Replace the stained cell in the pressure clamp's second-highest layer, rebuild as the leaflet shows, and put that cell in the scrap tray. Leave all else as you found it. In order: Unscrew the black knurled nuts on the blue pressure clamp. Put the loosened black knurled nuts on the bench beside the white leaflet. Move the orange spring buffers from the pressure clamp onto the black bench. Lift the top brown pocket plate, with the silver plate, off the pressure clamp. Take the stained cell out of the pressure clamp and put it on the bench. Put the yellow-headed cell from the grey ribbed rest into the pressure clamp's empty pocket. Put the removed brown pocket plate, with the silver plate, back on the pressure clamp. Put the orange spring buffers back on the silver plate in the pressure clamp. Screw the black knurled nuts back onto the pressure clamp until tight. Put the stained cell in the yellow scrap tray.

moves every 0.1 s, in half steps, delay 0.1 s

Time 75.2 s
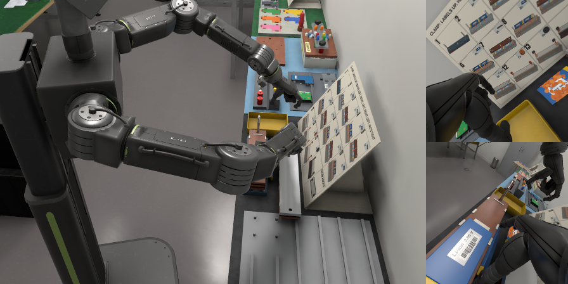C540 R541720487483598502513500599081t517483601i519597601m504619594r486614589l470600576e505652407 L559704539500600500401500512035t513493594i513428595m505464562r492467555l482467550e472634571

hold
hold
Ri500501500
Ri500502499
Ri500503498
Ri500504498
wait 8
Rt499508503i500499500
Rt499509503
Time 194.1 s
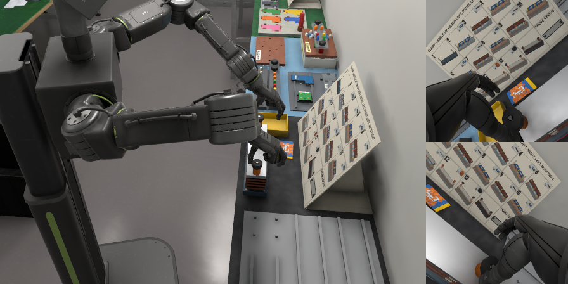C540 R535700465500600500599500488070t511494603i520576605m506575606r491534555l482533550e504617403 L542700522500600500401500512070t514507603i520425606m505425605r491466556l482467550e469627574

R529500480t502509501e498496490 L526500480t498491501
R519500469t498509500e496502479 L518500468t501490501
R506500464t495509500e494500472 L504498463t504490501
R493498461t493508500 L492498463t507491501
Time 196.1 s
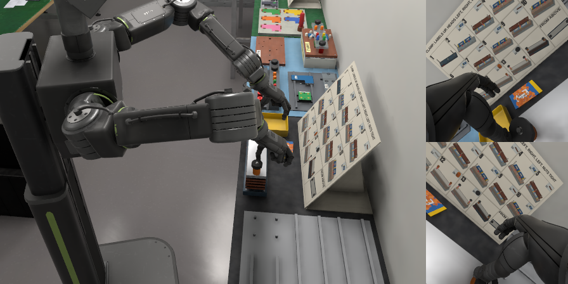C540 R539700465500600500599500488064t521500604i520576605m506575606r491534555l482533550e504617403 L546700522499600500401499512065t505503603i520425606m505425605r491466556l482467550e471627571

R479500465t491504501 L478498467t510492501
R469500475t489499501 L467498474t513497501
R463500488t486493500 L463498486t514504501
R460502502t487488500e501494506 L462500500t513510501
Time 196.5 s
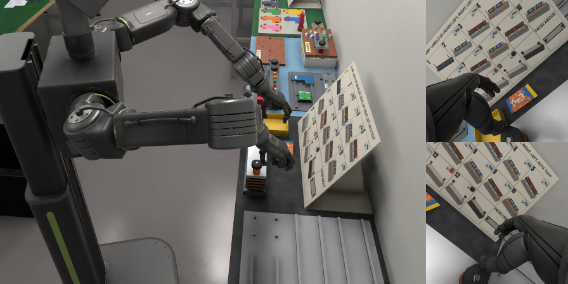C540 R538700460500600500599500487048t520516604i520576605m506575606r491534555l482533550e503617398 L546700517500600500401500513047t505484603i520425606m505425605r491466556l482467550e472627570

R465502515t490483500 L466502517t510515501
R472500526t496481500 L470502527t504518501e481494521
R473500527t501484499 L470502527t498519500
R474500520t504491499 L470502522t493518499
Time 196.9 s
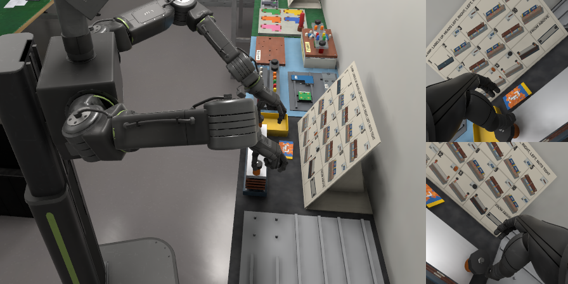C540 R533700461500600500599500488059t504504604i520576605m506575606r491534555l482533550e503616400 L541700517500600500401500513050t524487604i520425606m505425605r491466556l482467550e470626572

R477500510t506500500 L477502512t491514499
Rt506505501 L485500503t493501500
Rt505506501 Lt495494501
Rt503504501
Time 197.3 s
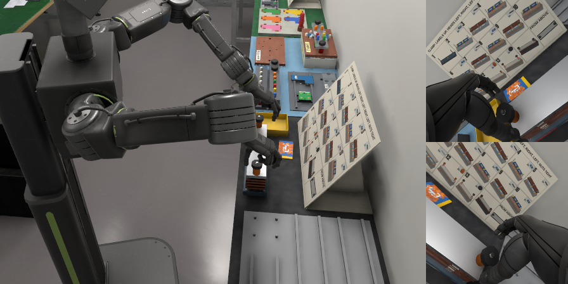C540 R530700464500600500599500488065t510498604i520576605m506575606r491534555l482533550e503616402 L537700521500600500401500512068t516505604i520425606m505425605r491466556l482467550e467626575

Lt498495500
hold
R502498501t500501500 L502498501
R515498507 L514500508
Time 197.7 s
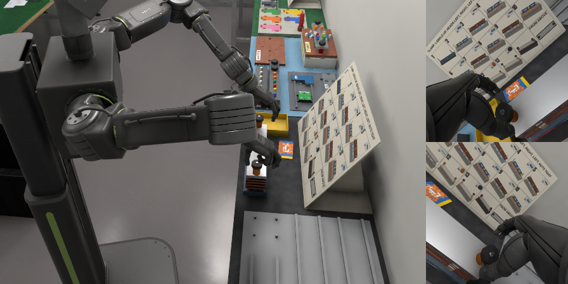C540 R530700463500600500599500488061t513502605i520576605m506575606r491534555l482533550e503616402 L537700520500600500401500512060t513497604i520425606m505425605r491466556l482467550e467626575

R530498514 L529500515
R539498516 L536502516
R538498513 L538500513
R536498503 L537500504
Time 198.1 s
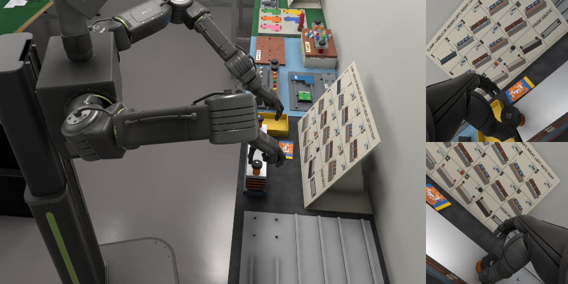C540 R534700465499600500599500488066t511497604i520576605m506575606r491534555l482533550e504617403 L541701522499600500401499512064t514502604i520425606m505425605r491466556l482467550e468626574

R536500493t502509501 L539500496t499493501
R532500479t500511501e497498488 L538500497t500492501
R523500468t497513501e495496481 L530500501t503491501
R508500461t494514501 L504498511t505490501
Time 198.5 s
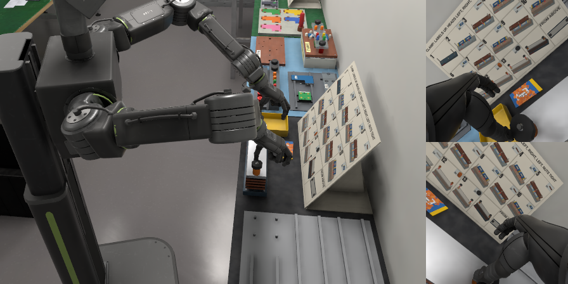C540 R539700465499600500599500488067t520496604i520576605m506575606r491534555l482533550e504618403 L546701523499600500401499513062t510499604i520425606m505425605r491466556l482467550e471627572

R493500461t490513500 L475496518t502498500
R479500465t486510500 L452496512t500502500
R469500475t486501500 L442496499e473492527
R465500490t485495500 L446498478
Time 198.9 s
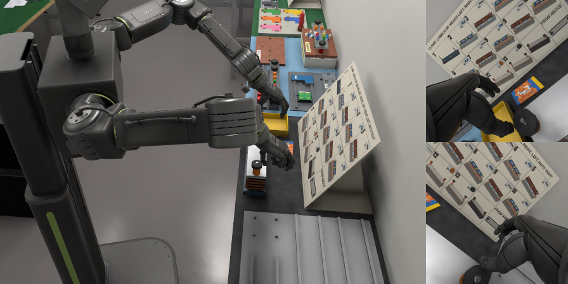C540 R539700460500600500599500487047t518516604i520576605m506575606r491534555l482533550e503617399 L544701525500600500401500512058t513495605i520425606m505425605r491466556l482467550e469627574

R465500502t491491500 L456498462
R471500517t495488500 L472498468t500501500
R480500528t499490499
R492500532t503490500
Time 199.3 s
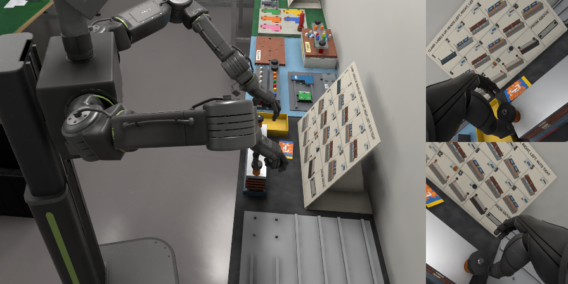C540 R534700460500600500599500488053t502510604i520576605m506575606r491534555l482533550e503617398 L537700521500600500401500512059t512497605i520425606m505425605r491466556l482467550e467626575

R504500534t508491500e509502533
R516498528t511495501e507500529
R524498522t515498501e506500525 L497500500
R531496509t518502502
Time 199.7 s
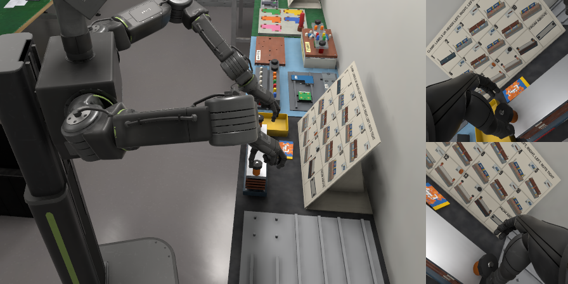C540 R534701464499600500599500488067t499496602i520576605m506575606r491534555l482533550e504617403 L537700520500600500401500512059t512497605i520425606m505425605r491466556l482467550e468626575

R537498499t521506502
R534498486t520512502
R528500474t512517501
R512500466t502515500
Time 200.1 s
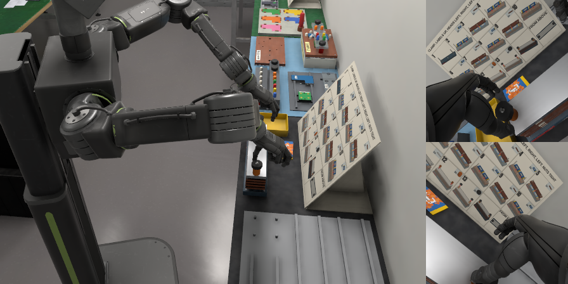C540 R538700465500600500599500488066t523497604i520576605m506575606r491534555l482533550e504617403 L537701521500600500401500512059t512497605i520425606m505425605r491466556l482467550e467626575

R493498464
R477496471t496504501
R468498479t493499501
R466500491t489494502
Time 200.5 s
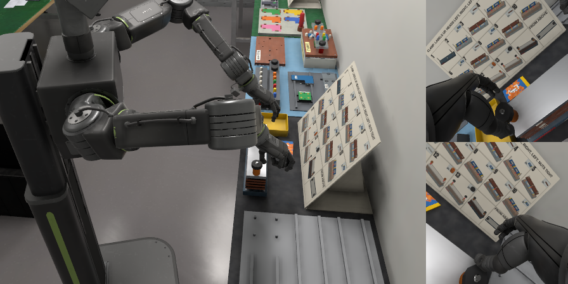C540 R539700460500600500599500487049t529514603i520576605m506575606r491534555l482533550e503617399 L537701520500600500401500512059t512497605i520425606m505425605r491466556l482467550e467626575

R464502500t486488502
R466502511t484481502e503496518
R471502520t481475501
R482504526t479468500
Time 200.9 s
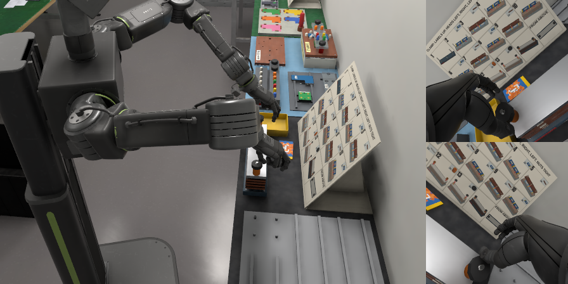C540 R535700461500600500599500487037t527526602i520576605m506575606r491534555l482533550e503617399 L537701520499600500401499512059t512497605i520425606m505425605r491466556l482467550e467626575

R490504528t478461499
R502504522t477457496
R508506519t479453493
R505506519t484453492
